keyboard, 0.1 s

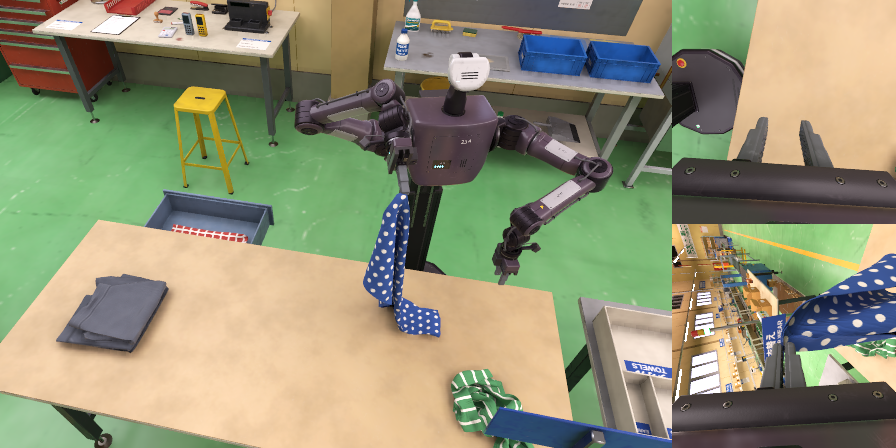R 183 765 864, 9 40 -91, -4 92 40, 2. L 599 1287 990, 0 100 -5, 1 -5 -100, 36. Base. Camera 2217, 1 72 70, 100 -1 0

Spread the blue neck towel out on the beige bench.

R> d1 z2 L> d1
